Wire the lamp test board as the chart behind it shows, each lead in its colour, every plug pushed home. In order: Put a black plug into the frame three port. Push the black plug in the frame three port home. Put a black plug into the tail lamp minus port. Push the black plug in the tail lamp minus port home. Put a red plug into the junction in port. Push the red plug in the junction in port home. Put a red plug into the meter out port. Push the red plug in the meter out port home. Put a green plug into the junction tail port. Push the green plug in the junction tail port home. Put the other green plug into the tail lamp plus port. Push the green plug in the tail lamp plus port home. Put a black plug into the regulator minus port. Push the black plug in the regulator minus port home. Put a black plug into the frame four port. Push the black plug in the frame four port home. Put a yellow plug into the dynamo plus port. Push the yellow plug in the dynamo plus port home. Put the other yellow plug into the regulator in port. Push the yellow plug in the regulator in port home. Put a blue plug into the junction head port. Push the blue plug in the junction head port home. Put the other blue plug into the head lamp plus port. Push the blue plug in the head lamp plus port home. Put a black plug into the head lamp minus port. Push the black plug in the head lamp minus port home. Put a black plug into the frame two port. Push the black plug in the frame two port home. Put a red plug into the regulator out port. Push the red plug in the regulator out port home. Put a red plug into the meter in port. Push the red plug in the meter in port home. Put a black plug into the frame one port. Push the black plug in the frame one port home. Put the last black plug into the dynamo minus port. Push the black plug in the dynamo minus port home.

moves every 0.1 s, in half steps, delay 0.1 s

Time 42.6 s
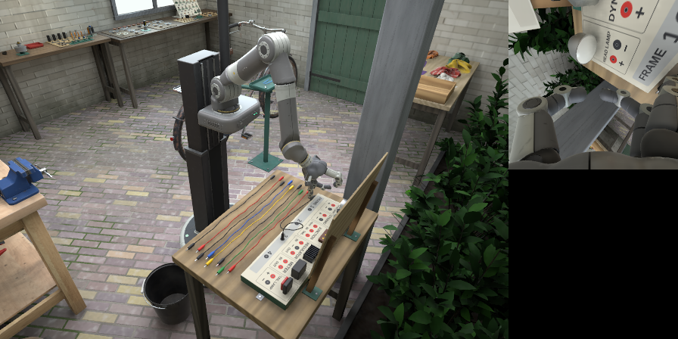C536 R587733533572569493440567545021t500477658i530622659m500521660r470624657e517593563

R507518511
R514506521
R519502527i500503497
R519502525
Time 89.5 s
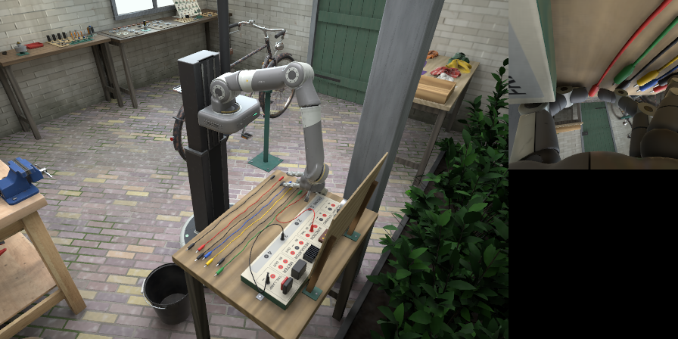C536 R567759562506582558408482535014t500479657i530624657m500517660r470625657e542619572

Rt500503501m500495500
Rt500503501m500495500
Rt500503501m500501500
Rt500500499m500497498
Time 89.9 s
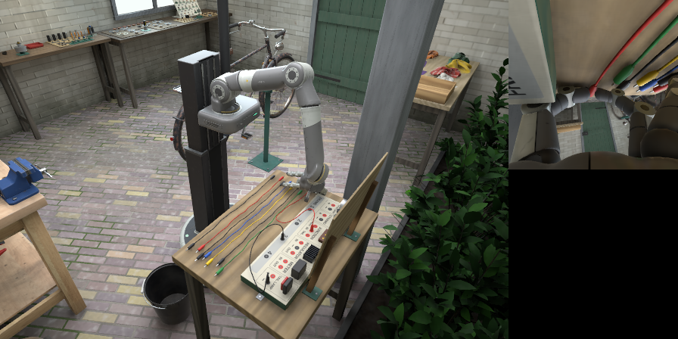C536 R567759562506582558408482535006t500483658i530625657m500512661r470625657e542619572

Rt500501499i500496504m500495497r500497502
R497498501t500501499i500494505m500493497r500496504
R496486499t500502499i500493506r500494505
R494474494t500503498i500495504r500492506
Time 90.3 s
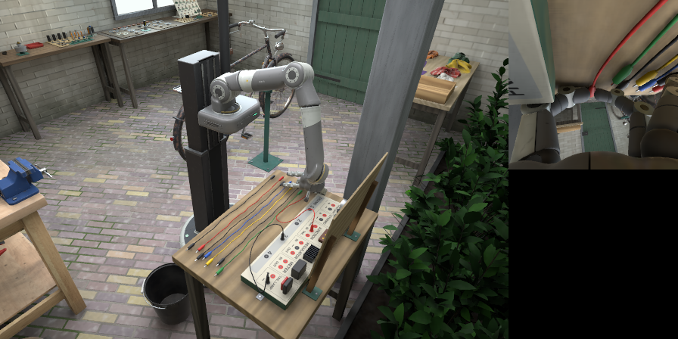C536 R567758562506581558408482535005t500482658i530620661m500511660r470622660e542619572

R488466484t500505498i500492506m500493497r500492506
R483464475i500492506r500492506
R481464473i500492506r500492505
R485472481i500492505r500492505
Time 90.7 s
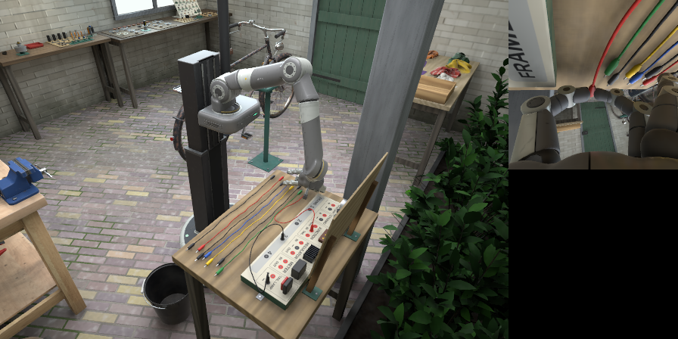C536 R564751558506582558408482536005t500483658i530612667m500511660r470612667e540614572

R491484489i500492505r500492505
R497494497r500492505
Ri500494503r500492505
hold
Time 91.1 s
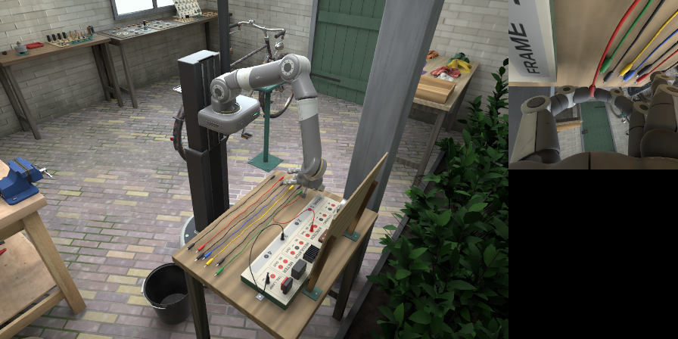C536 R562748556506581558408481535005t500483658i530604672m500511660r470603673e538612571

Ri500496502r500496502
Ri500495502
R497484495496498501500
R494452486484494503500
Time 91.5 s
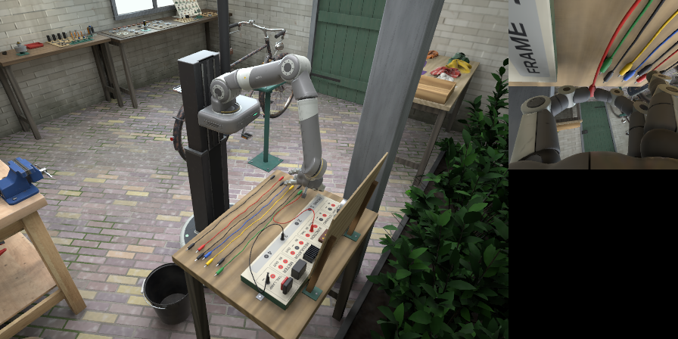C536 R562748556506582558408481535005t500483658i530598675m500511660r470597676e538612571

R490424467473492506500i500497501r500499500
R483410450462490507500t500505497m500492496
R475422427457488509500t500506496m500491495r500498500
R468452403457488509500t500507496m500489494e491460541
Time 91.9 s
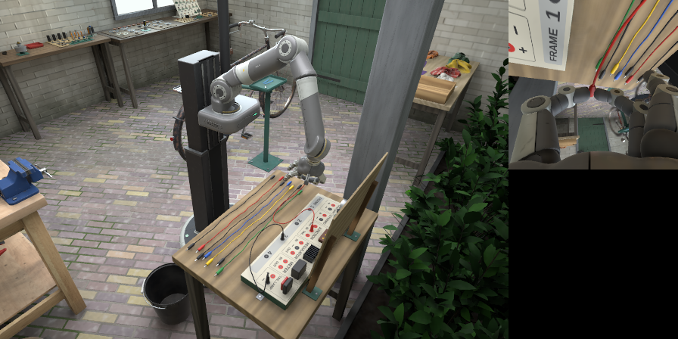C536 R558730544498594534406486533005t500483658i530594676m500511660r470596676e534594585

R466476390457488509500t500508495m500488493e499484523
R464490385457488509500t500509495m500486492
R462494385457490509500t500510494m500485491
R461494386457490509500
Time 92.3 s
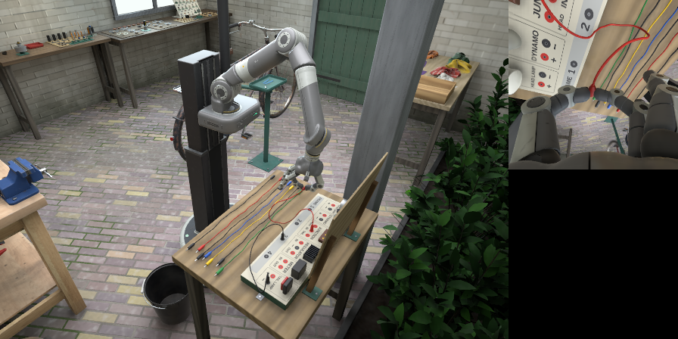C536 R551726522491599506405490529005t500483658i530594676m500511660r470595676e534593588

R462496385457488509500
R462496385457488509500r500500501
R462496385457490509500
R464498385455490509500
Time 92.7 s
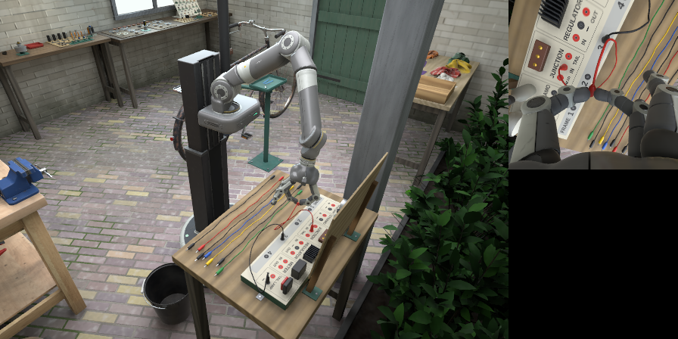C536 R542725493485595472403492523005t500483658i530594676m500511660r470596676e539598589

R462498385455488509500
R459498386457488509500
R460498384457490509500
R460498384455490509500
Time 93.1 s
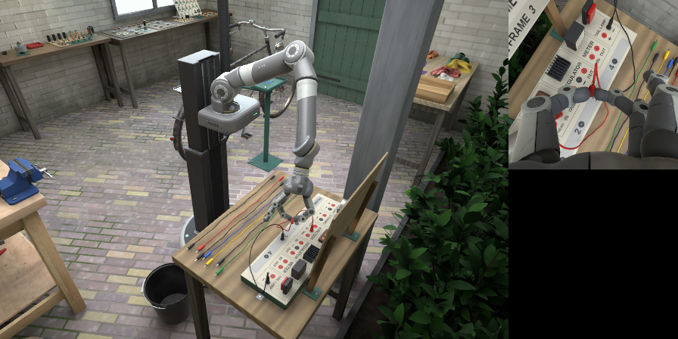C536 R533724467483580443402492518005t500483658i530594676m500511660r470595677e544608585

R462506391455488509500
R465518400455488509500
R472538424465490505500
R482558452478494503500
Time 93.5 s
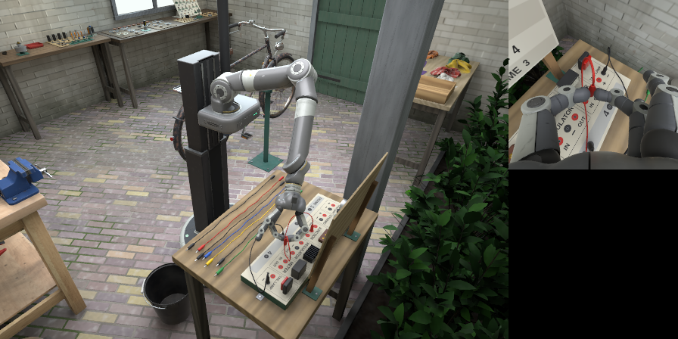C536 R526727445485559421401491512005t500483658i530594676m500511660r470595677e547626577

R489566475487498502500
R496566492491498501500e516586497
R500554500
R499530502t500508495m500488494
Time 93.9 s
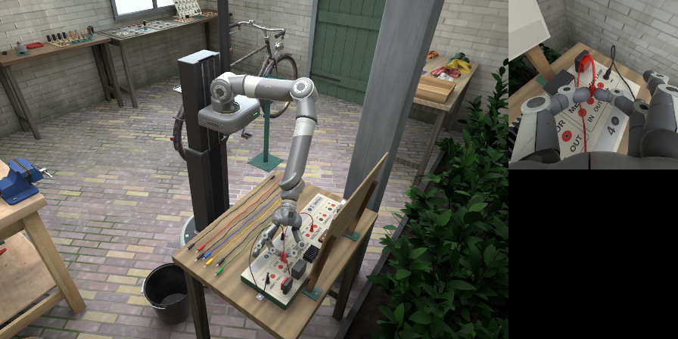C536 R525740442485554417401490511005t500483658i530594676m500511660r470595677e550642576

R498510499498500499500t500506496m500492496r500499500
Rt500505497m500494497
hold
hold
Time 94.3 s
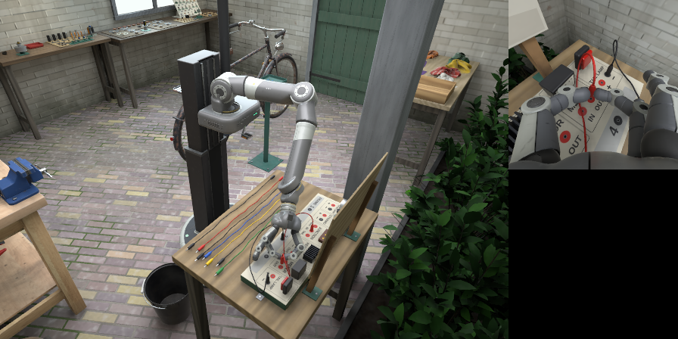C536 R525742442485553416401491512005t500483658i530594676m500511660r470594677e550644576

hold
R497504501499500502500t500506496i500501500m500491495r500501499
R495510503t500507496
R497510501m500489495
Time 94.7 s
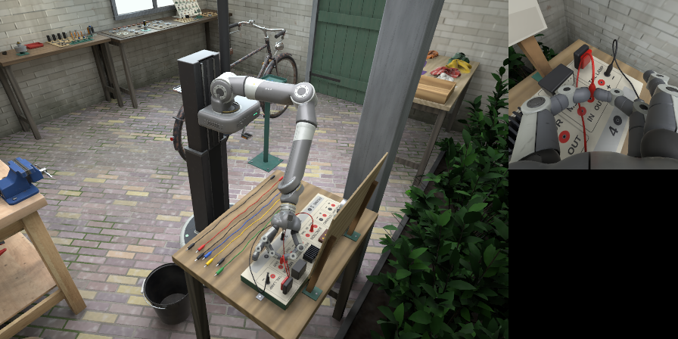C536 R524743442485553416401490512005t500483658i530595676m500511660r470594676e551645576

R498508499i500499500
R500508500
R500510500
hold
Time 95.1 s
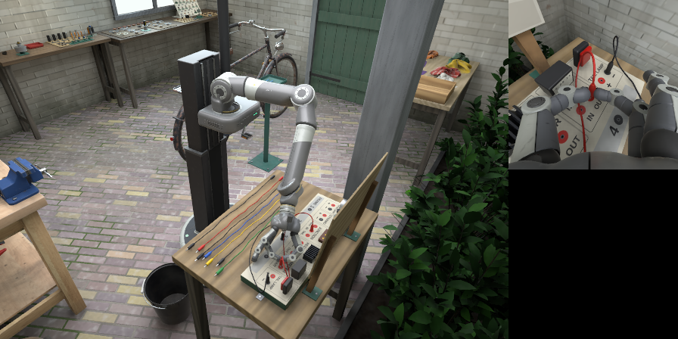C536 R524744442485552416401490511004t500483658i530594676m500511661r470595676e551647576

R499506502t500509495m500487492
Rt500507496m500489493
Rt500509495m500487492
Rt500510494m500485490
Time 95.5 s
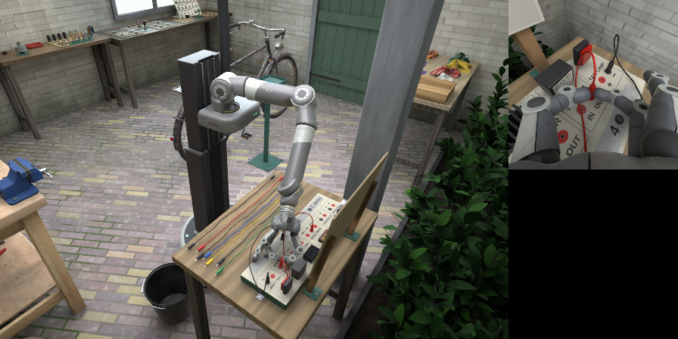C536 R524745442485553416401490511004t500483658i530594676m500511662r470595676e551647576

Rt500511493m500482488
Rt500513492m500479486
R500502500501500503500t500514491m500477484
R500500500501500504500
R497500501500500506500
R497502503500500506500
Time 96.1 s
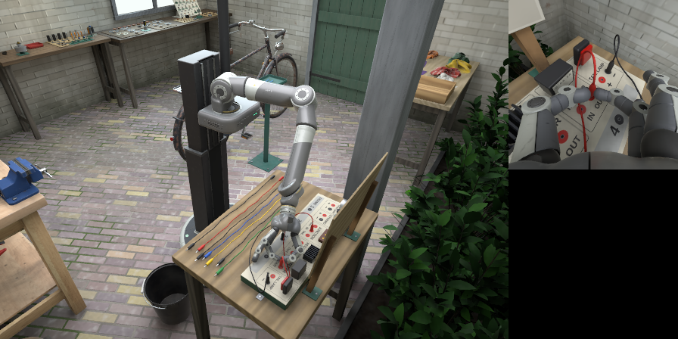C536 R524745442484553416401488511004t500484658i530594676m500511662r470595676e552649577

hold
R499504502
R500506500
R500508500
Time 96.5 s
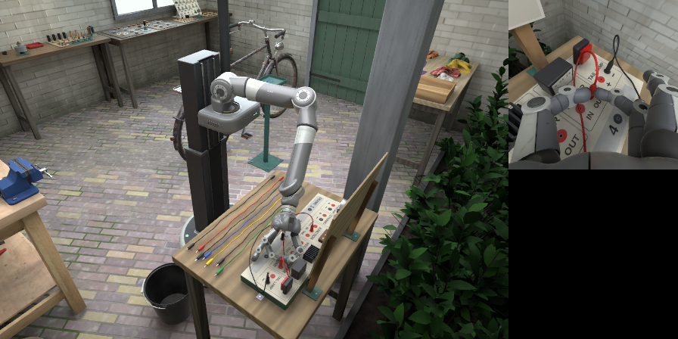C536 R524745442483552416402486511004t500484657i530594676m500511662r470595676e552651578

R500508500
R500508500
Rt500513493m500476482
hold
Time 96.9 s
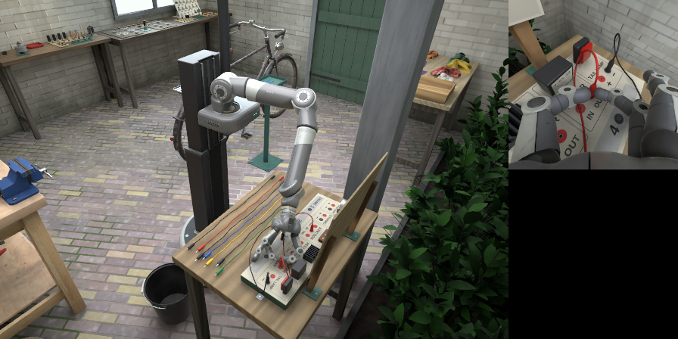C536 R524746442483552416402485511004t500484657i530594676m500511662r470595676e552652578

hold
Rt500507497m500487492
Rt500500499m500499500
R500502500t500498500m500501500
R500500500502498501500t500497500m500503500
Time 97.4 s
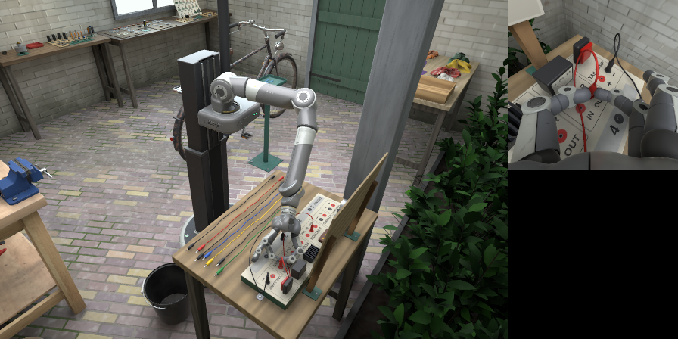C536 R524746442483552416402485511004t500484657i530594676m500511662r470595676e552652578

R498498499515496499500t500496500m500505500
R497496497528494497500t500493500i500509496m500510499r500508496
R499494496535492497500t500497501i500516491m500507499r500512494
R502494494537490497500i500517491m500504499r500521488
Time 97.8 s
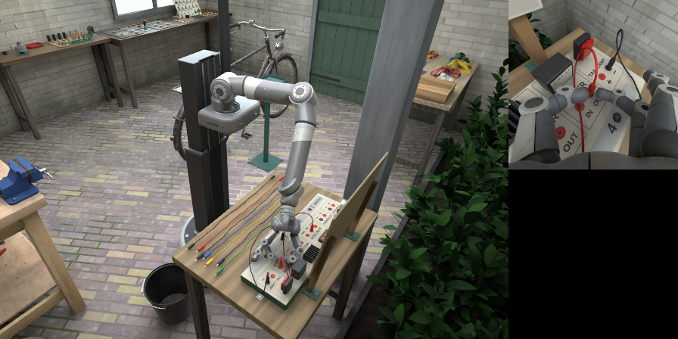C536 R524746442485563424401485506016t500479657i530598674m500518662r470598674e543634566

R504494495537490497500i500516490m500501499r500516490
R502492494537490495500i500513491m500500499r500514490
R499494496537490495500i500512491r500510492
R498494493537490495500r500508494e404466433
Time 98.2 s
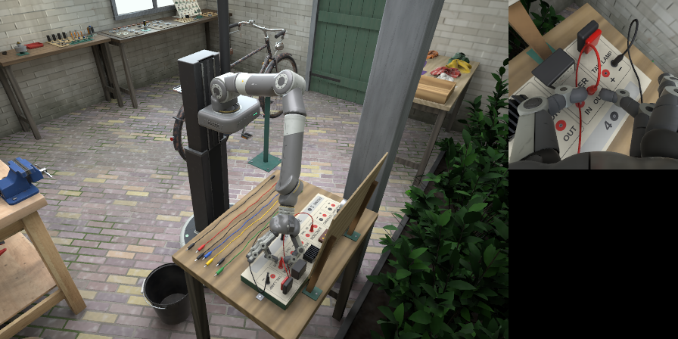C536 R524746442491582443401486495018t500478658i530617663m500520660r470618662e525620551

R500496494539490496500i500505496r500505496
R498494493537490497500
R499496496537490497500
R502498494537492497500r500502498
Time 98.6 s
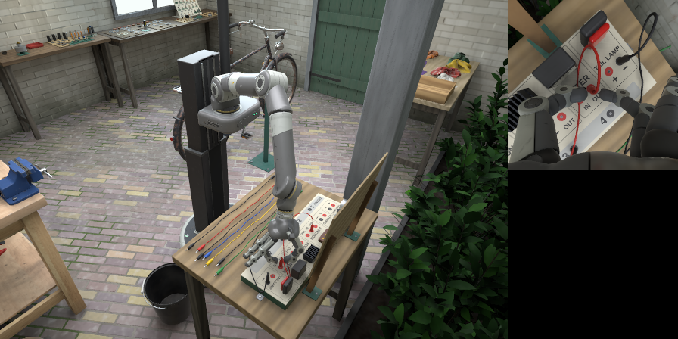C536 R524745442496593463401490486018t500478658i530624657m500520660r470623658e513619542

R500498494537492497500
R499500496533492496500
R499500497520494496500
R500500500509498499500
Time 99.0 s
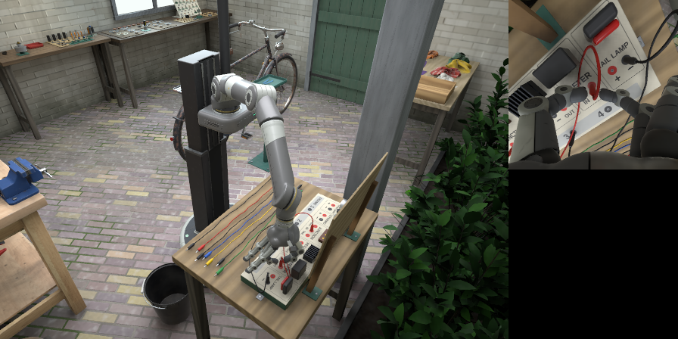C536 R524745441499600490403497478018t500478658i530624657m500520660r470622659e502631532

hold
hold
hold
hold
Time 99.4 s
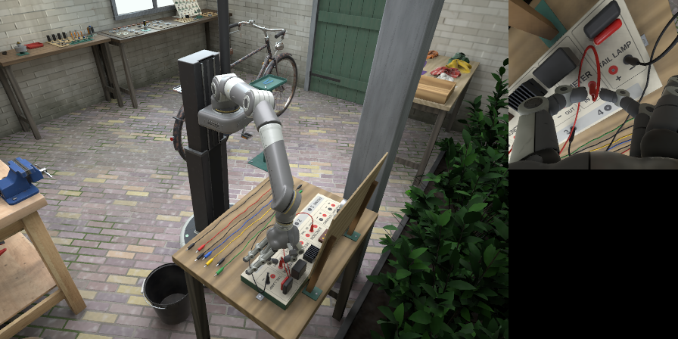C536 R524745441499600492403498477018t500478658i530624657m500520660r470622659e502633532

Rt500504500m500496500r500502498
Rt500505500m500495500
Rm500495500
Rt500504500m500495500r500503497
Rt500503500m500495500
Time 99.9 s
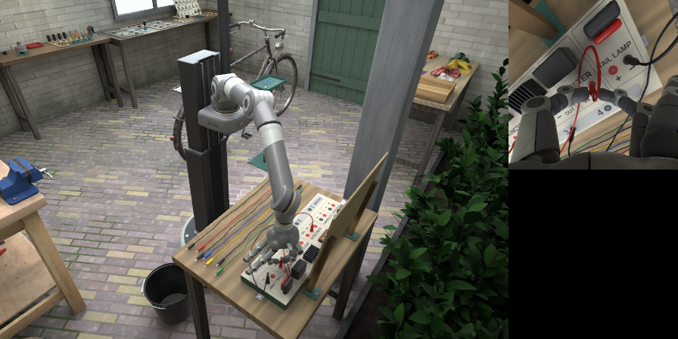C536 R524745441499600492403498477010t500482658i530624657m500516660r470621660e502633532

Rt500499499m500499499
Rt500506496i500498502m500488493r500501499
Rt500513491i500495505m500477484r500498502
Rt500519487i500491507m500471478r500494505
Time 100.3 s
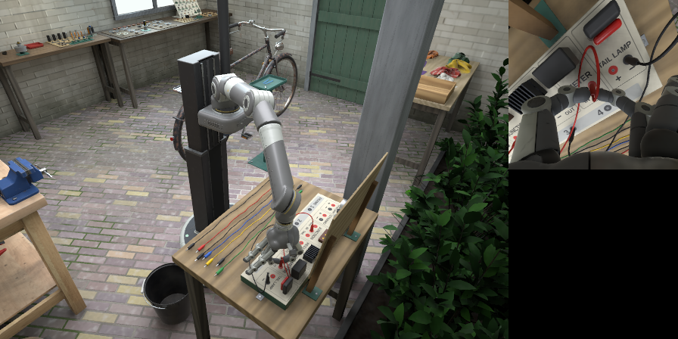C536 R524745441499600492403498477005t500483657i530623659m500512659r470620661e502633532

R500502500i500491507m500473480r500493506
Rt500520487i500492506m500471480r500492506
R500506500i500492505r500493505
R500512500i500492505r500495504
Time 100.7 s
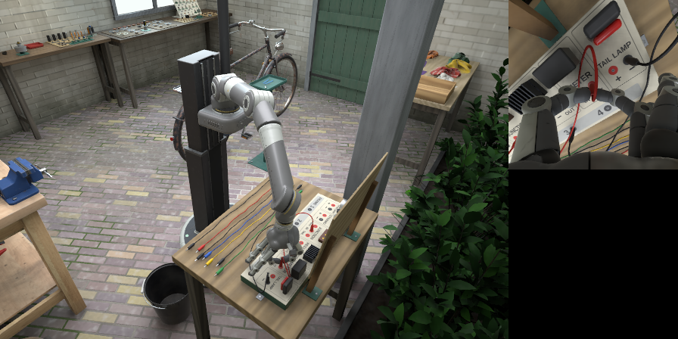C536 R524745441499600492403498477005t500484658i530612667m500512659r470612668e502633532

R499518502i500492505m500470479r500495503
R499524502i500492505r500497502
R499528504i500492505r500499500
R499526502i500493504
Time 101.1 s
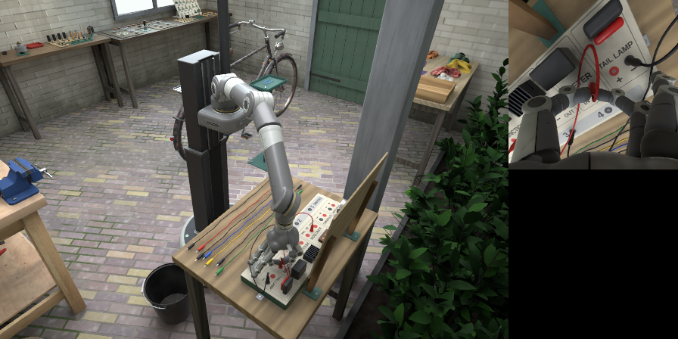C536 R525747441500600492403498477005t500484657i530603672m500513659r470604673e502634532

R499526502
hold
hold
R499522502t500510495m500483491r500503498
R499516502500500500500t500500501i500501500m500499500r500501500
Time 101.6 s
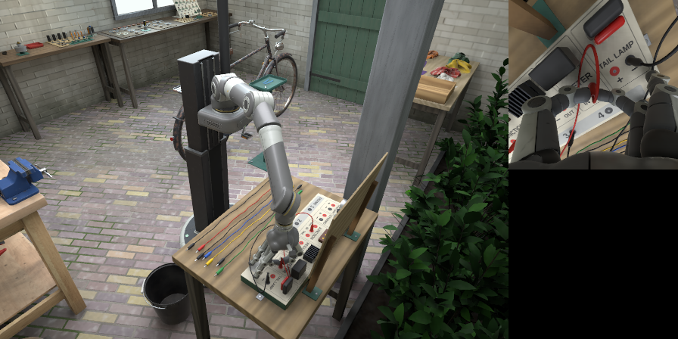C536 R525747441500600492403498477005t500484657i530598675m500513659r470601674e502634532

R500508500t500498500m500501500
R499498504t500497500m500502500
R494478517t500496500m500503501
R493456529t500494500i500507496m500506501r500507496
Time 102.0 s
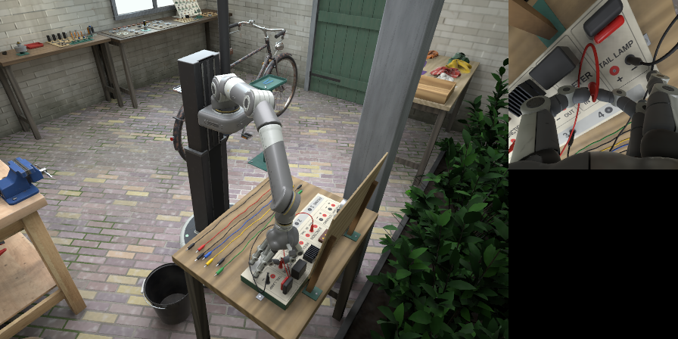C536 R524747442500600492403498477009t500482657i530599675m500514659r470602674e503632532

R496428526497506503500t500496501i500516490r500513491
R493416517496512505500i500516489r500511492
R477420505491524508500r500510493
R453436497488536511500t500497500i500505496m500503500r500512491
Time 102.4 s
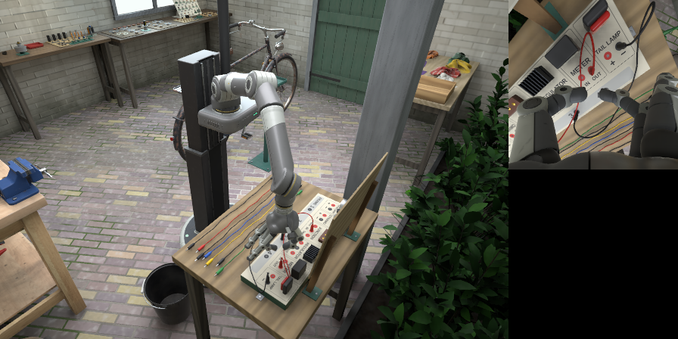C536 R522731446497599488401495484018t500478658i530613667m500520660r470612667e504617538

R432466495485542514500i500507495r500510492e515470524
R418496492484546516500t500498500i500507495r500506494e520492517
R410512492482548515500r500504496
R408518491482548517500i500505495r500503497
